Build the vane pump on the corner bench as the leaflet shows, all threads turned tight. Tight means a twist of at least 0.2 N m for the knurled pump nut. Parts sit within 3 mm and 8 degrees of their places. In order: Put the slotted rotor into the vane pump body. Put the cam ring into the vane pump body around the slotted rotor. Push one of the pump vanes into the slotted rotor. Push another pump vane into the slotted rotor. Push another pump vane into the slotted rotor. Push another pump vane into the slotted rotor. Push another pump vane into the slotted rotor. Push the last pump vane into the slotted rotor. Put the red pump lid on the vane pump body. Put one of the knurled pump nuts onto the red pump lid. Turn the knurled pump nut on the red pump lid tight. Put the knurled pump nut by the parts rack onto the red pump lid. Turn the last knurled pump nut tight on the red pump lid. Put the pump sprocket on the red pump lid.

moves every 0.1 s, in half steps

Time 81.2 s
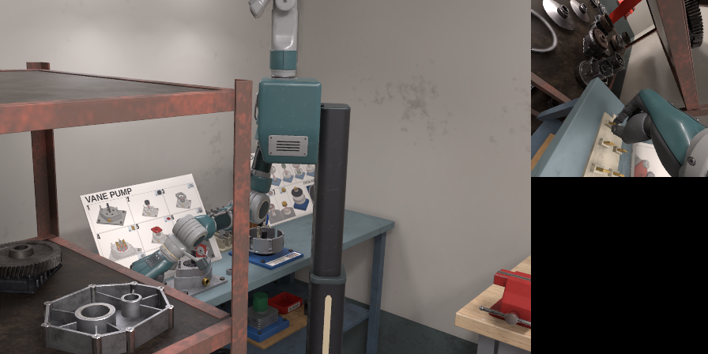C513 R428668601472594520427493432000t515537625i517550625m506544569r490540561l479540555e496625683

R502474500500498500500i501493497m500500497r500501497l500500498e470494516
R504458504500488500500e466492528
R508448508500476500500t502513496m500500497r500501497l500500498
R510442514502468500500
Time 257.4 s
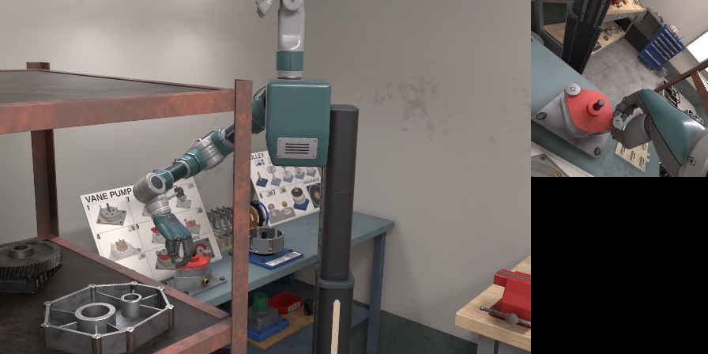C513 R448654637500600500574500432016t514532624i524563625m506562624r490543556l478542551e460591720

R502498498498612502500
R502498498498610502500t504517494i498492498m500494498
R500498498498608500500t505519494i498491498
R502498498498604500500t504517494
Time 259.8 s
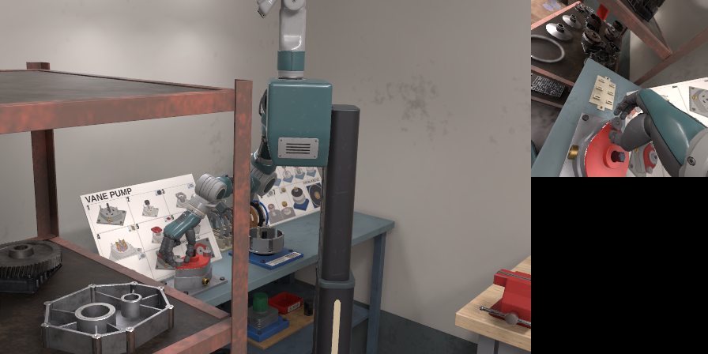C513 R448654637499600501422500437031t515524624i524569625m506569625r490541559l478540554e502613726

R500502500500388498500t500499500m500501501r500499507l500499503
R500500500500390498500l501498503
R500500498500392498500r500499505l501498503
R500500498502394498500t500503500i500499500m500499500l501500504e410442493
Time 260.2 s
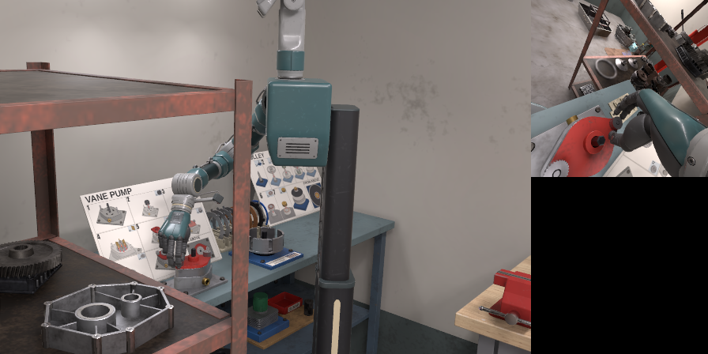C513 R448654637499600500490500400032t515524624i524570625m506570626r490540565l479538558e481596736

R500500498502394498500t500509498i500495499m500496498r499500500l500501501
R502500496500392498500t501517496i499492498m500492497r500500497l500501499
R502500496500388498500t501519495i499490498m500491497l501500497
R504498494502386498500t499494502i500502501m501502502r500500501l500500501
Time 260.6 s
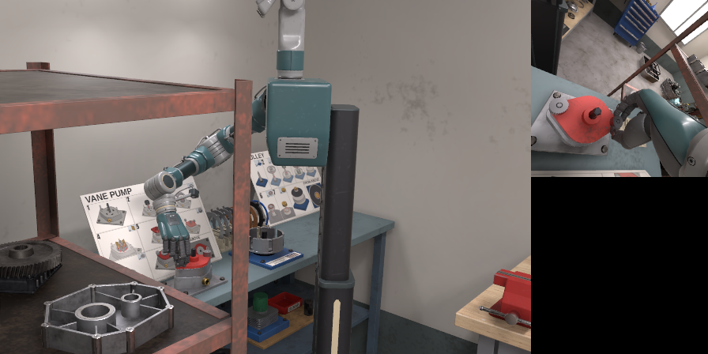C513 R448654637499600500563501422018t516532623i523566625m506564623r490540563l479539557e465590728

R504498494502386498500t499492502i501503501m501505502
R506498496502386498500t498491502m501506502l500500502
R506500500504388498500m500502500r500500501l500500501
R504500506504388498500t500507500m500495500
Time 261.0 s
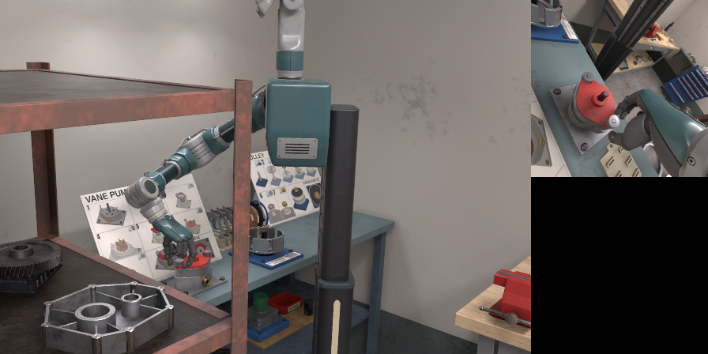C513 R449654634499600498600500491032t515523625i521572626m507569625r490540566l479539559e453588710

R504500512506386500500i502498500e455474418
R500500520506406500500t500509499m500495500
R496500526506448500500t500507500i504499500m500494500
Rt500505500m500494500
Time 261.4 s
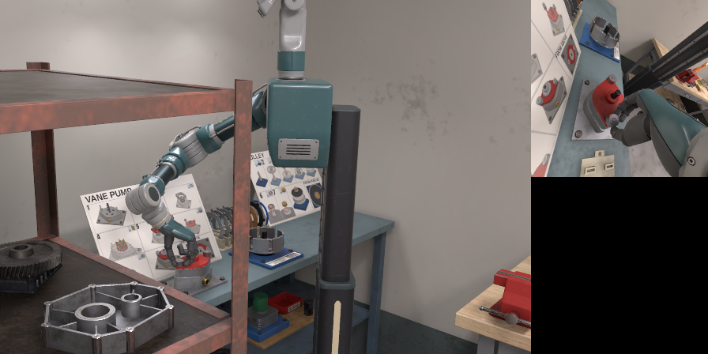C513 R449654634500600499591500541019t515532625i522570626m507563626r490540566l478539559e447585698

R498502514502496500500t500499500m500494500
Rt503507498i500497499m500498499
R502502500504516502500t505518494i500492498m500494497r500500498l501500499
R500502500502548502500t506528490i499488497m499491495r500500497l501500497
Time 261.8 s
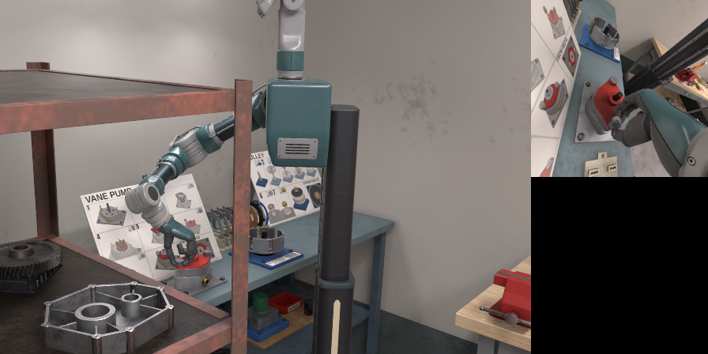C513 R449654636500600500592500540018t512531625i523567625m507561626r490540565l479539559e447585698

R500502502500576500500t507533487i499487496m499486493
R500500504500588500500t506531488r500500497l501500497
R502500504500590500500t507529488i498489497r500500497l501501498
R504500502500588500500l501501498e537508570
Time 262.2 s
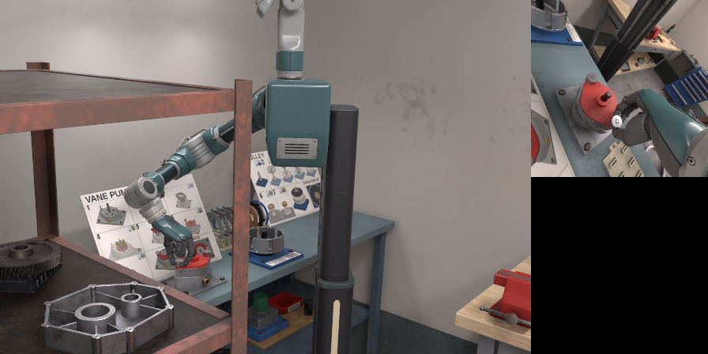C513 R448654636500600500597500476014t512534624i524565625m506560625r490540561l479540555e453588709

R504500502500588500500r500500497l500500498
R504500502500588500500
R504500502498590500500r500501497l500500498
R506500500498590500500
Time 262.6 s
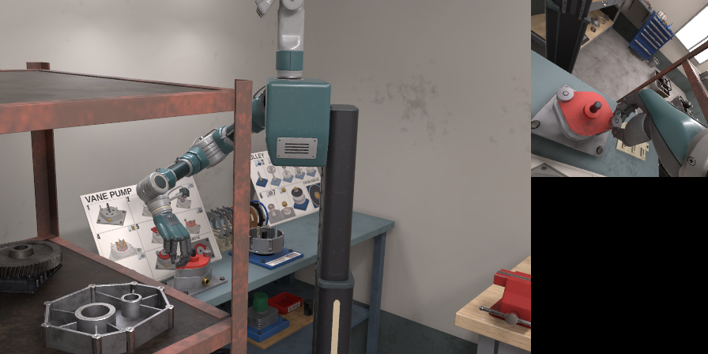C513 R448654636500600500565500424014t512534624i524565625m506560625r490541558l479540553e462590723

R506500500500588500500
R506498500500588500500i498488496r500501498l500501499
R506498498498588500500
R506498498498588500500
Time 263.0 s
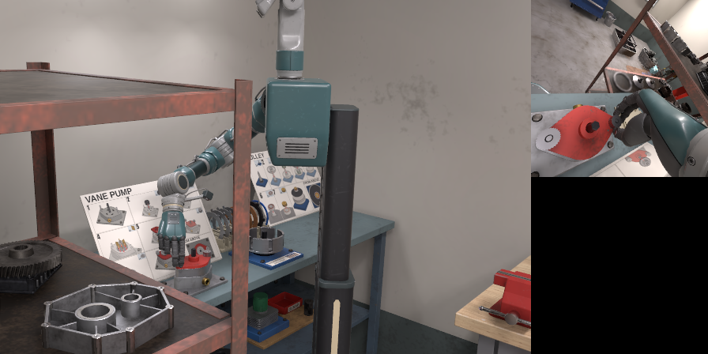C513 R447654637499600500508500400013t509535624i523565625m506560625r490542556l479541552e473592734

R508498498498588500500t510528488m499486493r499501499l500501499
R508498496498588500500
R512498496498588500500t512525490i498487496r499501499
R512498492498588500500i498485495m500494497r500501500
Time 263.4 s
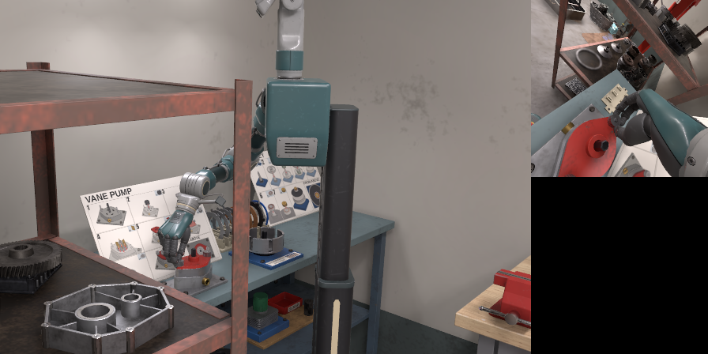C513 R447654638499600501448500415007t511538623i524566625m505553622r490542556l478542551e487599736

R512498490498588500500t512524490m500496498
R510498488498588500500
R508500488498588500500
R508498488498588500500
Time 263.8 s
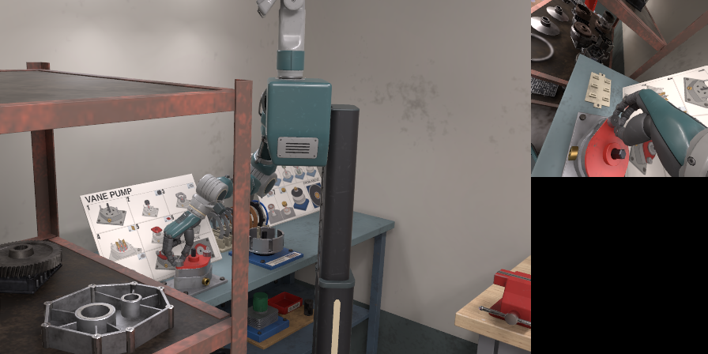C513 R448654639500600501408500462007t509538623i524565625m506554622r490543556l478542551e502613725

R506498488496588502500t513525489i497485495m500497499
R504498486496588502500e549548402
R504498486498588502500t509524490i498489497m500493497e537540394
R502498486498588502500i499489497e531534388
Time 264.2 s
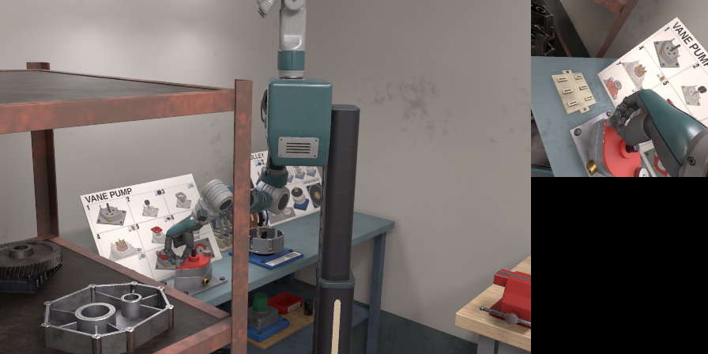C513 R448654639500600501401500515001t507542621i523563624m506553622r490543556l478542551e512623706

R502496484498580502500e525524396
R502496486498564500500t512519492i499489497m499493496e515514416
R502496486498542500500m499491496e507506442
R502498486498522500500m499489495e502502470
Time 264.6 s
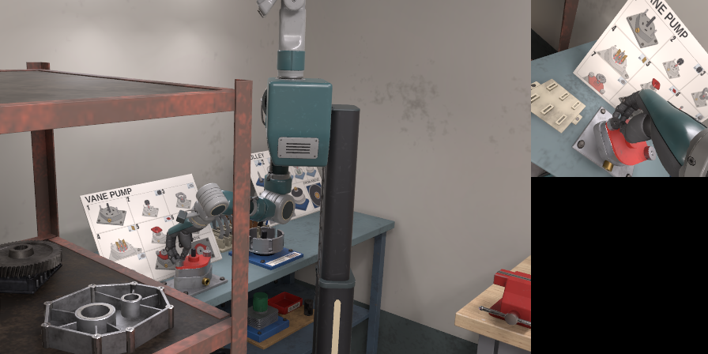C513 R448654639500600501418500558000t504549619i524561624m506556624r490543556l478542551e516627689

R502498488e500500488
Rt514516494m500487494
hold
Rt512513495m499486493
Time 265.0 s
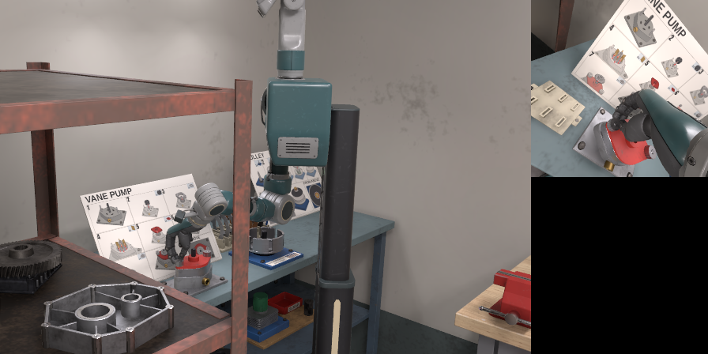C513 R448654638500600501420500560000t505551619i523560624m508558626r490543556l478542551e516627688

Rt511501500i499497499m499494496r500499502l500499501
R504500488t507483505i500506501m499506499r500499504l501498506
Rt505473505i500511501m500512499r500498509l501498505
Rt506469506i501511501m500511500
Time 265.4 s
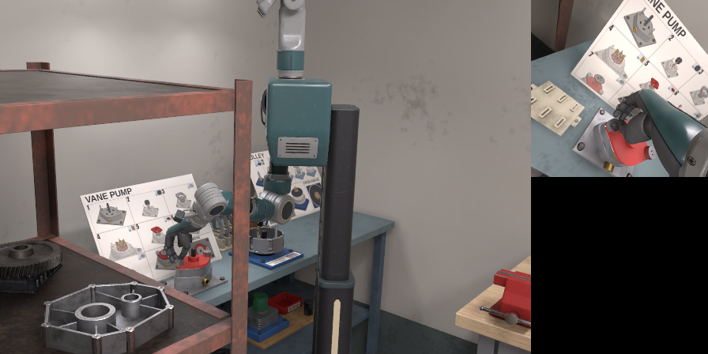C513 R448654639500600501420500560004t505548618i523567625m507566625r490541562l479539556e516627688

Rt508465506i500506500m499507500l500500502
Rt510463506i500502500r500500502l500500502
Rt513460506m500501500
Rt516458506l500500502
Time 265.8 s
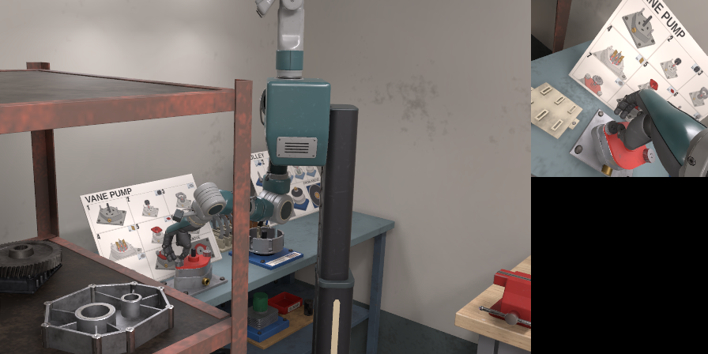C513 R447654640500600501420499561014t507541618i524571625m506571625r490541566l478539558e515627688

Rt518455505
R514502476t519454504
R514502474t519454503l501500501
R516502472496492500500t512475505i500498500m500498500
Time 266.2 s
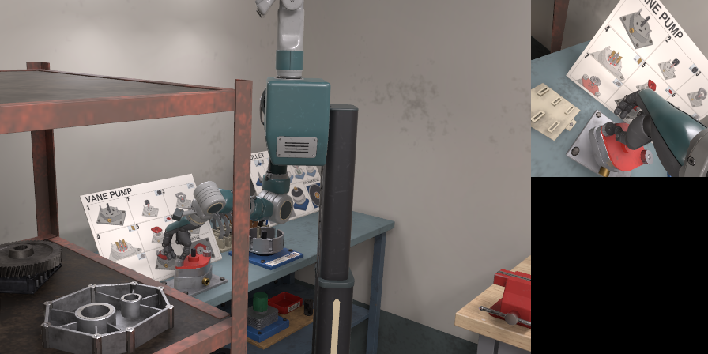C513 R446653641500600502421499561021t509535621i524571625m507571625r490541566l478539559e515627688

R516502470496472500500t508488504
R516504470496446498500t507500501i499492499m499493499r500500498l500500498
R512502478498418498500t508483504i500499500m500500501r500499500l500499500e481482600
R510502486498398498500t511477506i500501500l500500501e463466628
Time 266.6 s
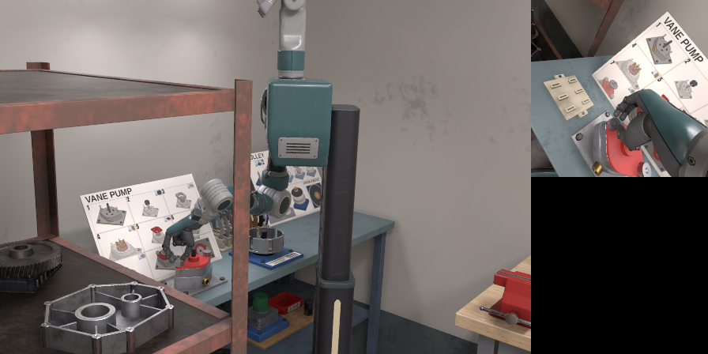C513 R448652637499600501402499519017t508535621i523566625m506567625r490540565l479539559e513625700

R502506494498390498500t513476506m500503501r500500501e449448638
R498506500498388498500t508488503
R498500500498388498500t500501500
R502498498498388498500t497506499
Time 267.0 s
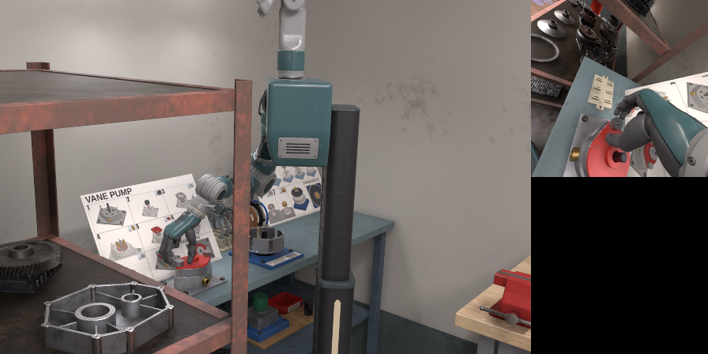C513 R448654637500600501419501442035t518519625i523569625m506569626r490540566l479539560e501613725

R502498498498388498500t496507499
R500498498498394500500t497505499
R498498498498416500500t499502500
R500498498498442498500
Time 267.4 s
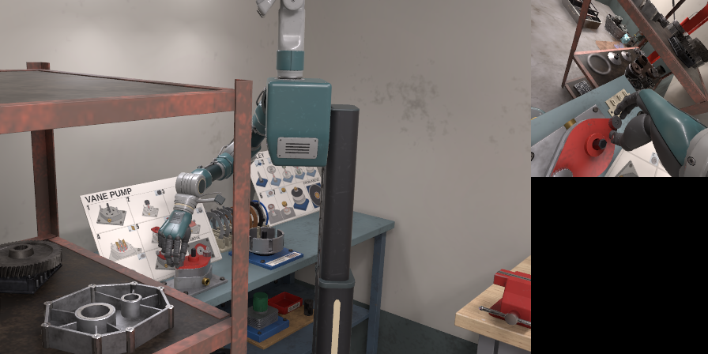C513 R448654637499600501474501403030t514525624i523569625m506569626r490540566l479539560e483597736

R502496496498470498500
hold
hold
hold
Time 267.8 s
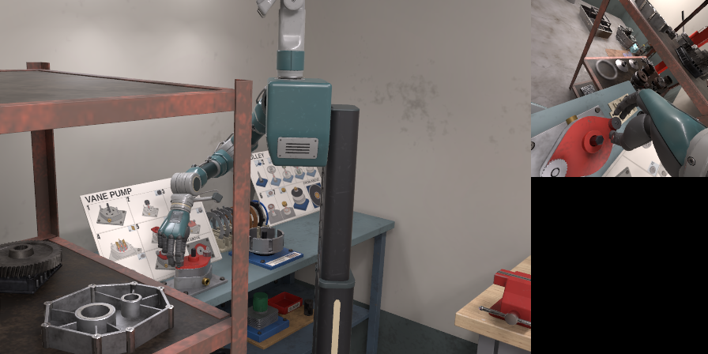C513 R448653637500600500482500402030t514525625i523569625m506569626r490540566l479539560e480595736

hold
R502500498t501504500i500497500m500495500
R504502498t501506500i500496500m500494500
Rm500494500
R504500498t500505500i500496500m500494500
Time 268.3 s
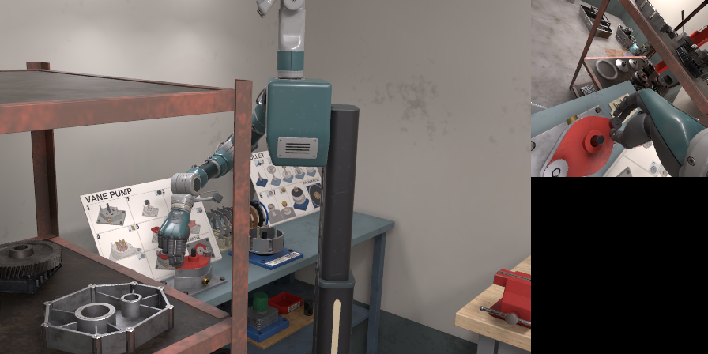C513 R448654637500600500482500402021t515529625i523566625m506564626r490540566l479539560e480595736

Rt500499499i500496500m500494499
R502500498500504500500i500498500m500499499
R504500498500530500500t501512497i500496499m500495497r500500499l500500499
R504500500500560500500t502524493i499492497m500491495r500500497l500500497
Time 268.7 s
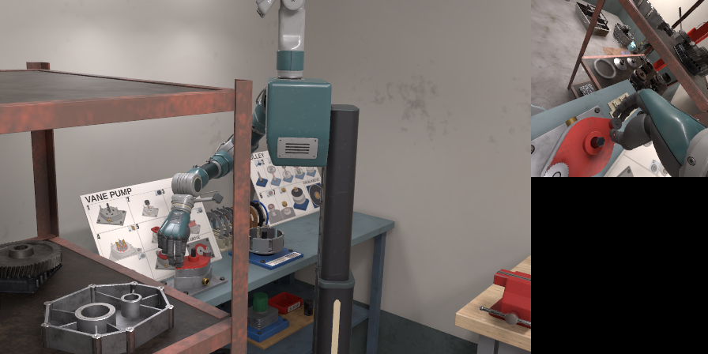C513 R448654636500600500474500404019t515528624i524564625m506562625r490540566l479539560e482596736

R506500500500576500500t504531489i498488496m499487494l501500497
R506500496500580502500t505528489r500500497
R504500494500580502500t506526490i498487496m499485494r500500497l501501497
R502498494500580502500t507526490i498487495m500486494
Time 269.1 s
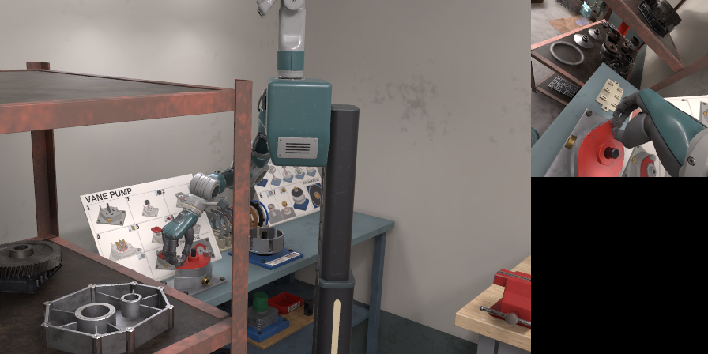C513 R448654637500600500426500432015t512533624i524564625m506562625r490540562l479540556e496608731

R502500496500580500500r500500497e557556437
R502500496500580500500r500500497l500500498
R502500494500580502500
R502500494500580502500e545546410
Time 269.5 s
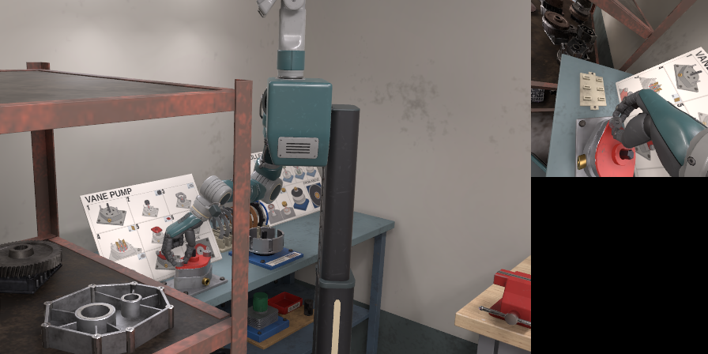C513 R448654637500600500403500476015t512532624i524563625m506561625r490540559l479540554e508619716

R502500496500580500500t508527489r500501498l500501498
R500498496500582500500
R500498496500582502500t512527489e523526400
R500498498500578502500t514527489r499501499l500501499
